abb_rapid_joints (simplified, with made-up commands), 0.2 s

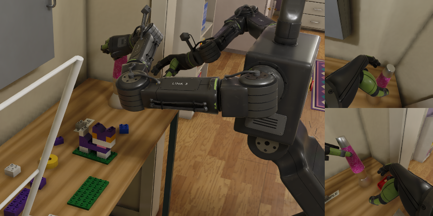R joints 92 58 -109 139 22 -82 158, 465 -187 140, 54 45 -71, 64 -77 -1, 77, tips 15 1 124, 23 93 125, 7 93 125, -10 41 66, -22 39 60. L joints 80 9 -75 89 30 -68 123, 597 -129 233, 31 -71 -64, -92 -40 0, 77, tips 15 -1 124, 24 -92 125, 7 -93 125, -10 -41 65, -22 -39 58. Torso joints 339. Base. Camera -83 1178 771, 32 -83 -46, -92 -39 7
T_ROB_R: MoveAbsJ [92.1,58.2,-109.2,138.9,21.7,-82.2,158.3], v10, fine, tool0;
T_ROB_R: g_MoveTo 76.7;
T_ROB_R: Set_thumb [14.8,1.0,124.3];
T_ROB_R: Set_index [23.3,92.6,125.5];
T_ROB_R: Set_middle [6.7,92.7,125.2];
T_ROB_R: Set_ring [-10.2,40.6,65.9];
T_ROB_R: Set_little [-21.7,38.7,59.8];
T_ROB_L: MoveAbsJ [79.6,9.3,-74.8,88.9,30.0,-68.5,122.7], v10, fine, tool0;
T_ROB_L: g_MoveTo 77.0;
T_ROB_L: Set_thumb [15.2,-0.8,124.3];
T_ROB_L: Set_index [24.1,-92.4,125.5];
T_ROB_L: Set_middle [6.6,-93.3,125.0];
T_ROB_L: Set_ring [-10.0,-41.2,65.2];
T_ROB_L: Set_little [-21.8,-39.3,58.0];
Set_torso [338.9];
Set_base [0.0,0.0,0.0];

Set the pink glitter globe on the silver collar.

T_ROB_R: g_MoveTo 76.9;
T_ROB_R: Set_thumb [14.7,0.1,124.4];
T_ROB_R: Set_index [23.3,92.4,125.5];
T_ROB_R: Set_middle [6.7,92.5,125.2];
T_ROB_R: Set_ring [-10.2,40.7,65.9];
T_ROB_R: Set_little [-21.4,38.6,59.8];
T_ROB_L: MoveAbsJ [79.9,14.5,-72.6,95.3,32.5,-70.8,121.6], v200, fine, tool0;
T_ROB_L: g_MoveTo 77.8;
T_ROB_L: Set_thumb [15.2,-0.4,124.3];
T_ROB_L: Set_index [24.2,-92.7,125.4];
T_ROB_L: Set_middle [6.6,-93.7,125.0];
T_ROB_L: Set_ring [-10.0,-40.3,65.5];
T_ROB_L: Set_little [-21.2,-39.3,58.7];
Set_base [0.0,-0.1,0.0];
